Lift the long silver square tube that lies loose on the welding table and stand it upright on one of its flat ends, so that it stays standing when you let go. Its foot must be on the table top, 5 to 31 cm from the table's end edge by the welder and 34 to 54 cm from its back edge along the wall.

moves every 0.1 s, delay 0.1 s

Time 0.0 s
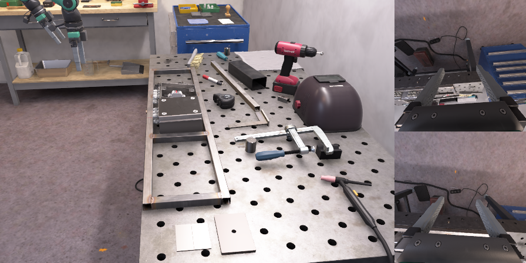C530 R381620584500600500489500599080e338515578 L329619675548588505490500599080e245539666

hold
B501501499
B504503495
B508507491
B512511486
B517515481
B521518475
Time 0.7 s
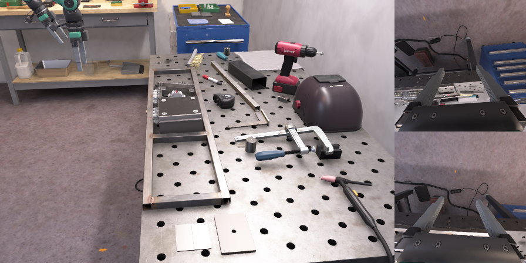C530 R383620585500600500492500600080e340515580 L334619677548588504492500600080e251539672

B525521471
B529524467
B533527462
B537530458
B540533454
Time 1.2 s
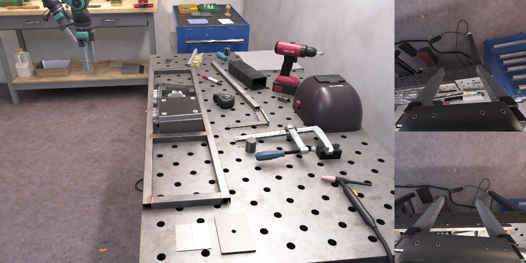C530 R391620586500600500504500600080e349515586 L354619682548588498504500600080e272539688

B543535451
B546537447
B549539444
B552542441
B555544439
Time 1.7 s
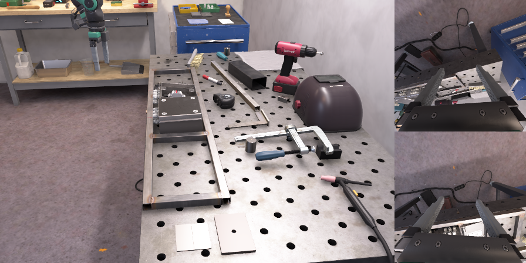C530 R405620585500600500522500597080e364515593 L386619687547588489522500597080e308539708

B557545436
B558545434
B559546433
B561548432
B562549430
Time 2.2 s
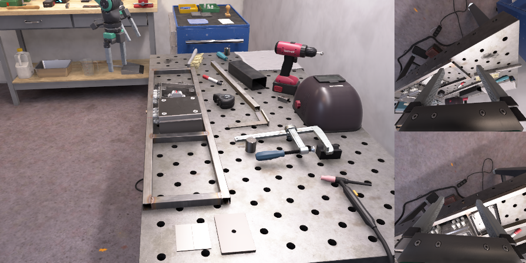C530 R422620580500600500544500590080e385515598 L427619684543588479544500590080e356539722

B563549429
B563549430
B563549430
B562548430
B561547431
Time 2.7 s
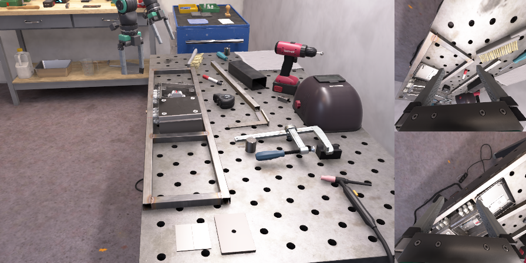C530 R439620571500600500565500576080e407515597 L470619670537588469565500576080e410539725

B560547432
B559547434
B557545436
B555543438
B553542440
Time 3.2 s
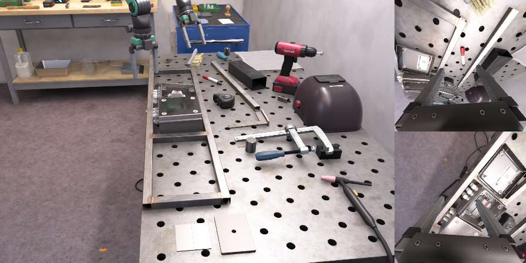C530 R452620558500600500581500559080e427515591 L505619647528588461581500559080e460539715

B550540443
B547538446
B544536449
B541534453
B538531457
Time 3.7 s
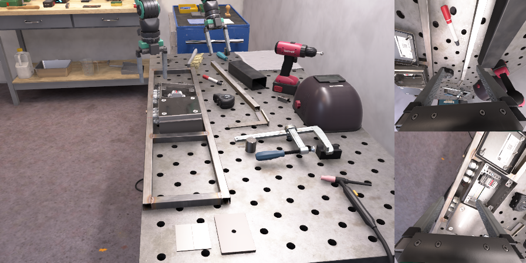C530 R460620546500600500591500542080e442515584 L530619623520588456591500542080e497539699

B534528461
B530525465
B526522470
B522519474
B518515479
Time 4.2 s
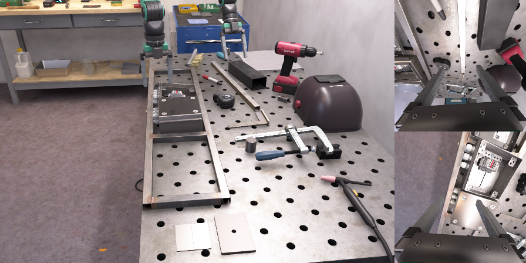C530 R464620537500600500595500530080e450515577 L543619605514588454596500530080e519539685

B514512484
B510508489
B506505493
hold
hold
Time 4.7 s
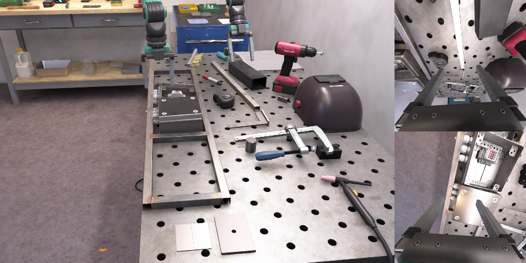C530 R465620534500600500597500525080e453515575 L547619598512588454597500525080e526539680

hold
hold
hold
L499504502501500500469
L499509505503500501500
L497519512507500502500
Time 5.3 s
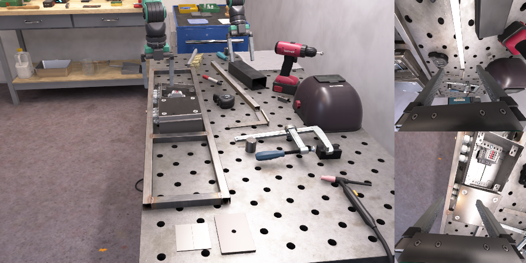C530 R465620534500600500597500525080e452515575 L547619598512588454597500525067e526539680

L496528518511499503500
L493538526515499504500
L492543532518499505500
L491543537520499506500
L491539538519499506500
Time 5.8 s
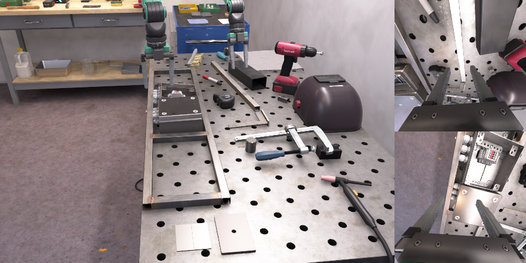C530 R465620534500600500597500525080e453515575 L545632607508595470597500526049e527541674

L491532534517499505500
L492525530514499504500
L494517522510499502500
L497511515507500502500
L498506508504500501500
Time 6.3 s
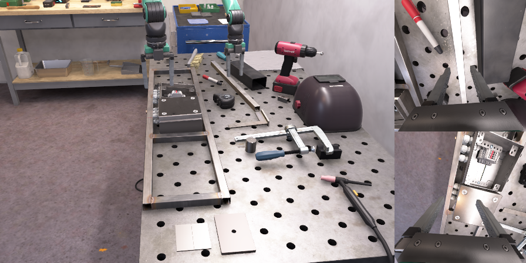C530 R465620534500600500597500525080e453515575 L542644619503599490596500528049e528542669

hold
hold
hold
hold
L500500503501500500500
L499500506502500500500
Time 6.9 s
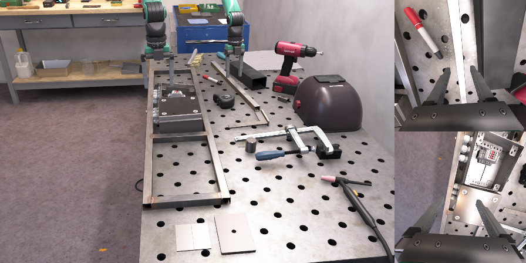C530 R465620534500600500597500525080e452515575 L541645621502600493596500528049e529542669

L497503511504500501500
L496508514505500501500
L497517512505500502500
L498524507504500501500
L499525502
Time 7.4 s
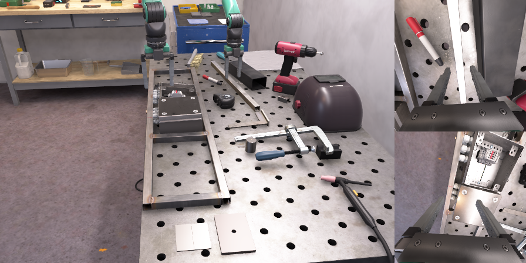C530 R465620534500600500597500525080e452515575 L540649625500600499596500528049e529543666

L499522501
L500516501
L500511500
L500506500
hold
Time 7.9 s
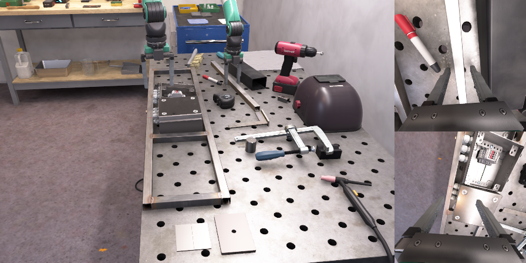C530 R465620534500600500597500525080e453515575 L540656625500600500596500528049e531543658

L500501500
L500500500500500500460
L500500500500500500460
L500500500500500500460
L500500501500500500465
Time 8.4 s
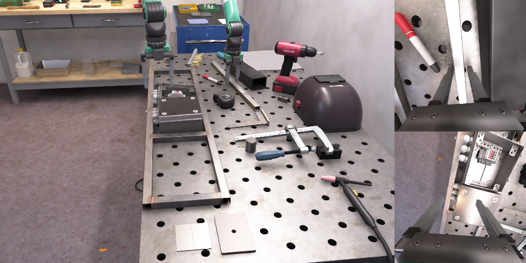C530 R465620534500600500597500525080e452515575 L540656625500600500596500528023e531543658

hold
hold
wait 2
R501500499499500500500 L500497501
R502500497498500499500 L500492502
R505500493496499499500e501503503 L499483504499500500500
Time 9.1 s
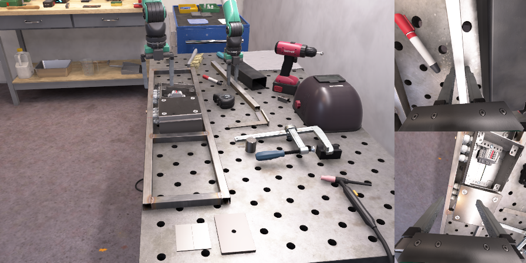C530 R466620533500600499597500525080e453515575 L540656626500600500596500528023e531543659

R508501489494499498500 L499472503496500499500
R512501485492498497500e498521518 L500460500491500498500
R514500483490497497500e497524522 L502448493487500496500
R517496479487497496500e496528527 L505439483483500495500
R519493477485496495500 L507433475480500495500
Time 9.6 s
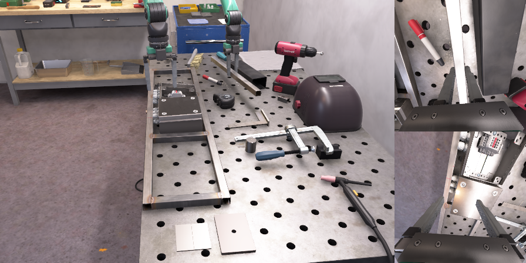C530 R470619528504599488596500528080e452521581 L540640625504599488596500528023e526540678

R521489477483496494500 L509432467478500495500
R521486479482496494500 L510433463477500494500
R521481482482496493500 L510435458478501494500
R520477485482496493500 L510436455478502494500
R519473489482496493500 L510437452478502494500
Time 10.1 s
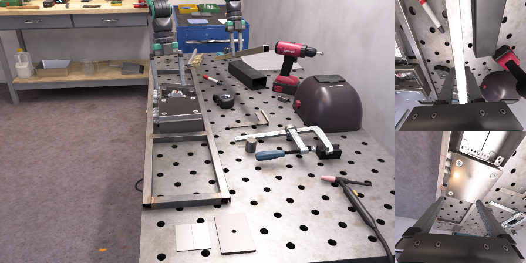C530 R478613520513593466594499534080e450531592 L544613610511591459596501527023e523535690

R518470491482497493500 L509438450477502494500
R518466495483497493500 L509440449476502494500
R516462497483496493500 L508442448476502494500
R515458501483496493500 L507444446476503494500
R514455504482496493500 L506446446476503494500
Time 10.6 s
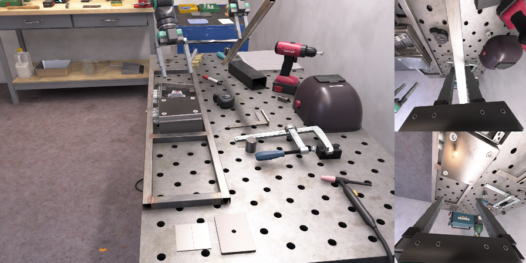C530 R485599517524581446592499539080e446538606 L547590590516571432597501524023e524535690

R513451508483496492500 L506450446476503494500
R511449510483496492500 L505453447476502495500
R508447513483496492500 L504457449476502495500
R507446515484496493500 L503461453476502495500
R505447517485497493500 L502465458476502495500
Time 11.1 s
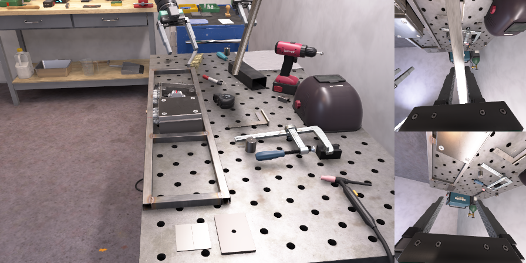C530 R489579522534563430590499544080e441542620 L549571568518543411598501520023e527539683

R504448517486497493500 L501469462477502495500
R503453517487497494500 L500474468477502495500
R502458516489497495500 L500479475478502496500
R501465514491498496500 L500485484481501496500
R500472511493499496500 L501489490485500497500
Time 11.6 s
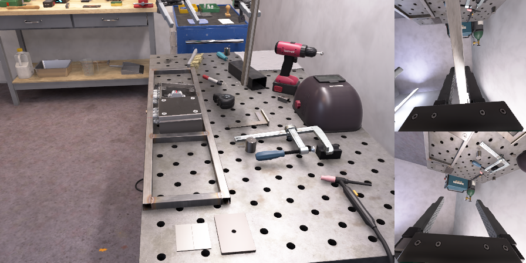C530 R490560529541548422588500547080e436543629 L549561556517510402598500517023e529541675

R499481508495499497500 L500493495489500498500
R500487505496499498500 L500495498493500499500
R500493503
hold
L501499499499500500500
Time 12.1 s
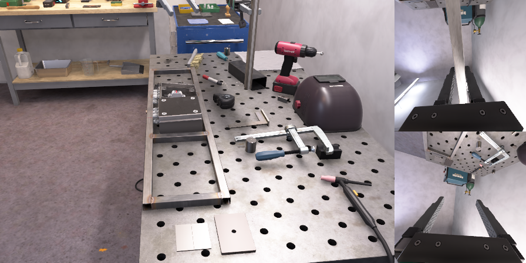C530 R490555531543542420588500548080e435543632 L549559555517500401599500517023e529542673

hold
hold
L500499500
B502500500
B508499500
B516497500
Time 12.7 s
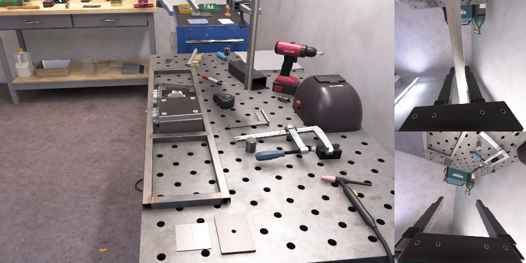C530 R490555531543542420588500548080e435543631 L550560554517500401599500517023e529542672

B526496500
B535494500
B543493500
B550492500
B557492501
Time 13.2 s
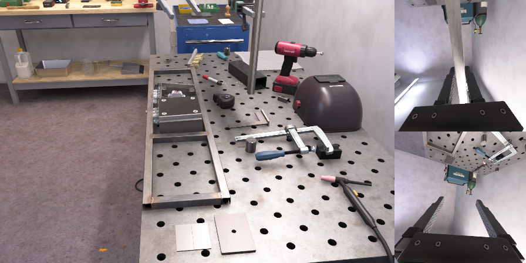C530 R491555514543542420588500548080e437543613 L551560538517500401599500517023e531542654

B562491501
B567490500
B570489500
B573489500
B573489501
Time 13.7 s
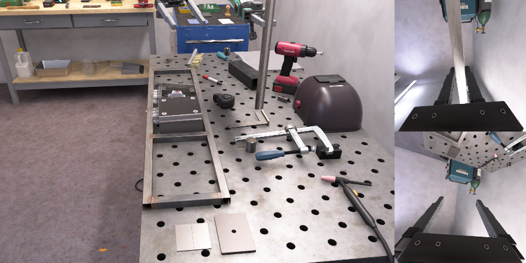C530 R495555481543542420588500548080e440543578 L555560504517500402598500517023e534542619

B573489501
B572489500
B571489500
B567489500
B562490501
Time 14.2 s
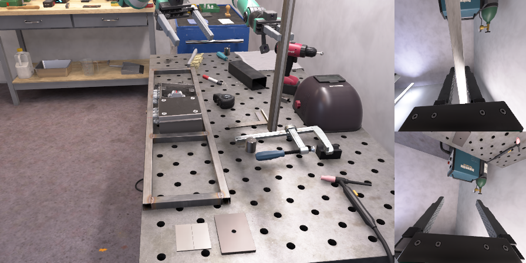C530 R499555444544542420588500548080e444543541 L559560467517500402598500517023e538542582

B556492500
B550493500
B543494500
B535494500
B526496500
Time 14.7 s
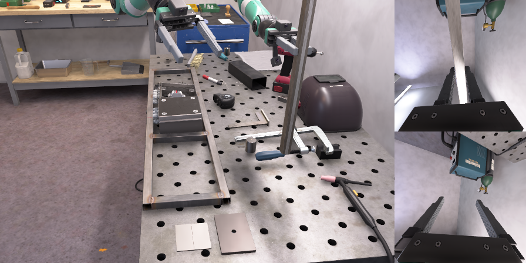C530 R502555417544542421588500548080e447543516 L562560441518500402598500518023e541542558

B517497500
B508499500
hold
hold
hold
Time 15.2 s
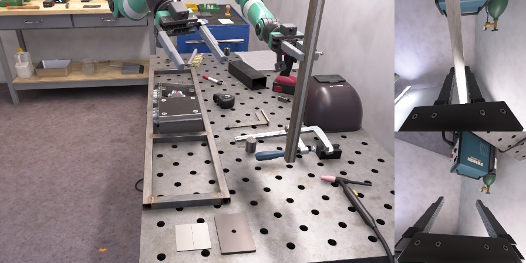C530 R503555411544542421588500548080e448543512 L562560435518500402598500518023e541542553

L500498499
hold
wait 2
R505500502500499500500 L500502500
R510500506500497500500 L500507500
R521500513500494500500 L500516500
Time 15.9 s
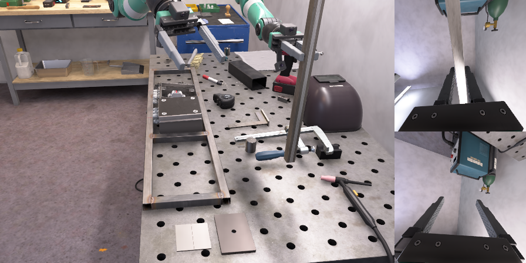C530 R504555412544542421587500549080e447543512 L562560435518499402598500518023e541542553

R531500521500490500500 L500523500
R542500531500487500500 L500530500
R549500539500484500500 L500534500
R551500546500482500500 L500534500
R551500550500481500500 L500532500
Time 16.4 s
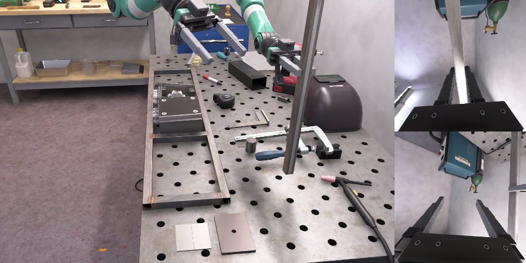C530 R520555424557542430578500563080e447543513 L562572435518498402598500518023e542543548

R550500552500481500500 L500528500
R551500552500481500500 L500524500
R555500544500482500500 L500519500
R560500532500484499500 L500515500
R562499511500488499500 L500510499
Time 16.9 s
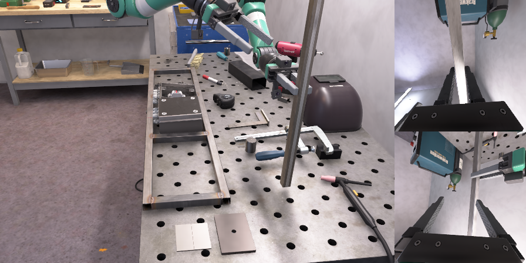C530 R541555442572542446560501580080e449543511 L562582435518499402598500518023e543543542

R560499493 L500507499
R553499480
R546499476501498500463
R536499477
R529499480
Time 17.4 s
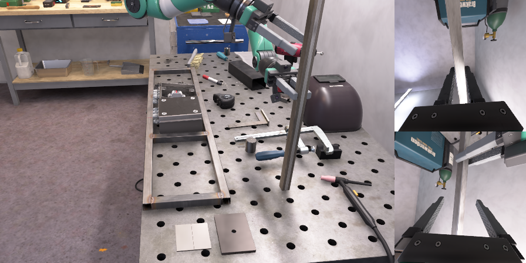C530 R562555437576542451554500584069e465541500 L562584435518500402598500518023e544543540

R520499485500500500500
R514499490
hold
hold
R501500499 L500499500499500499500
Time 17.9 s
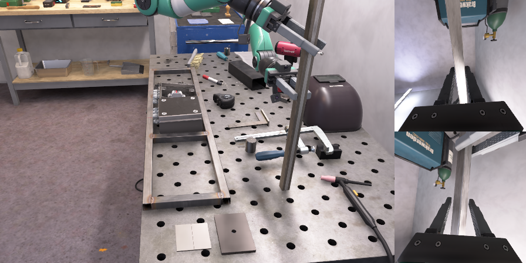C530 R568555433576542451554500584043e470538497 L562584435518500402598500518023e544543540

hold
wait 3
R500500500
L501501500
L501502500500500501500
L501503500
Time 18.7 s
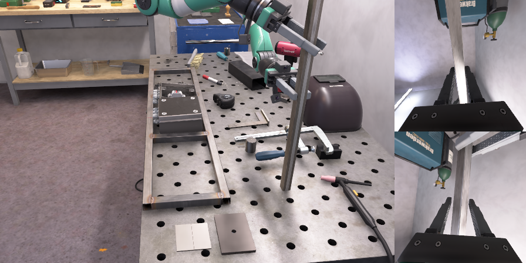C530 R568555433576542451554500584043e470538497 L562584435518499402598500518023e544543540

L500503499
L500503499
L500503499
L500499500
hold
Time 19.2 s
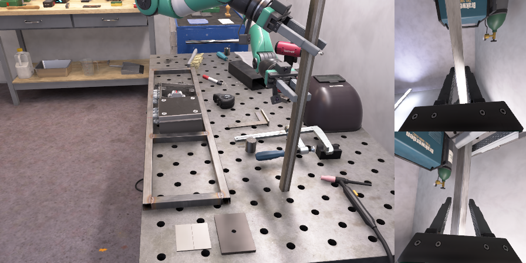C530 R568555433576542451554500584043e470538497 L562585435518500402598500518023e544543539

hold
hold
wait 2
L500500500500500500510
hold
hold
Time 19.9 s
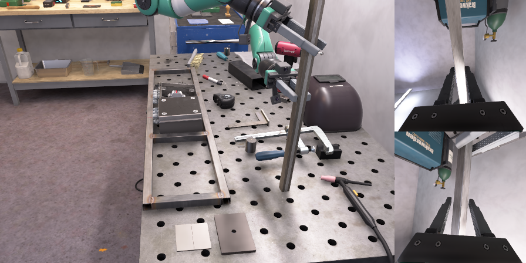C530 R568555433576542451554500584043e470538497 L562585435518499402598500518033e544543539

hold
hold
L500500500
hold
hold
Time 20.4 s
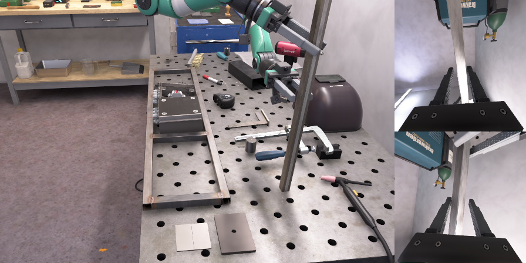C530 R568555433576542451554500584043e470538497 L562585435518499402598500518033e544543539

hold
hold
hold
hold
hold
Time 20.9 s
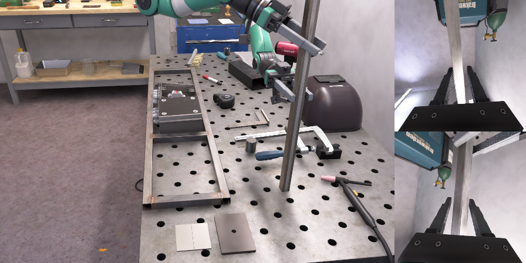C530 R568555433576542451554500584043e470538497 L562585435518499402598500518033e544543539

hold
hold
hold
hold
hold
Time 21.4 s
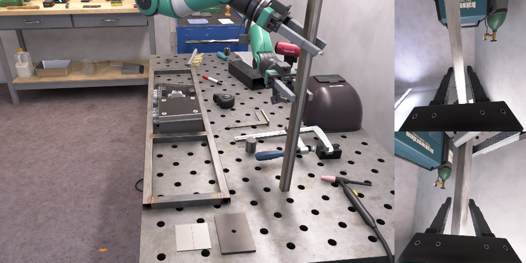C530 R568555433576542451554500584043e470538497 L562585435518499402598500518033e544543539

hold
hold
hold
hold
hold
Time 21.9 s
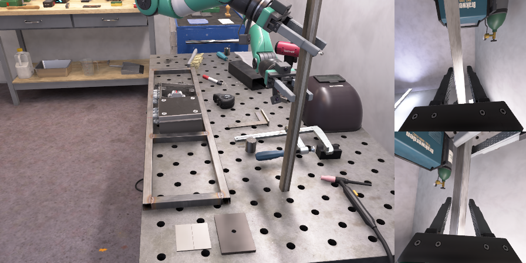C530 R568555433576542451554500584043e470538497 L562585435518499402598500518033e544543539

hold
hold
hold
hold
hold
